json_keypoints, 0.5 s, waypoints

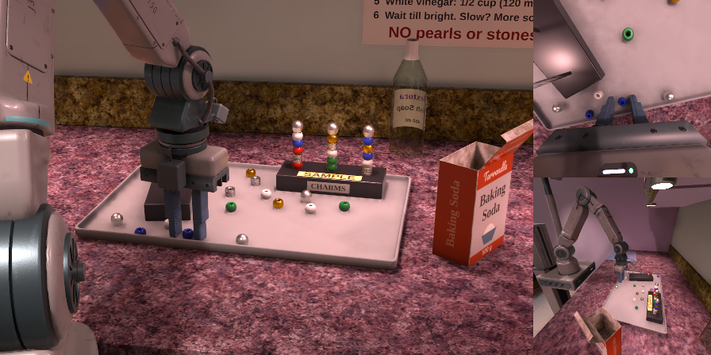R 487 -42 18, 0 0 -100, -25 -97 0, 27. Base. Camera -440 -298 494, 91 14 -39, 15 -99 -1
{"arm": {"points": [487.0, -41.8, 138.3, 492.8, -18.6, 18.4, 480.8, -64.5, 18.3]}, "base": [0.0, 0.0, 0.000]}

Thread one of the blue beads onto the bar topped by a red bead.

{"arm": {"points": [487.1, -41.7, 139.1, 490.7, -26.3, 19.2, 483.0, -56.7, 19.1]}, "base": [0.1, 0.0, 0.000]}
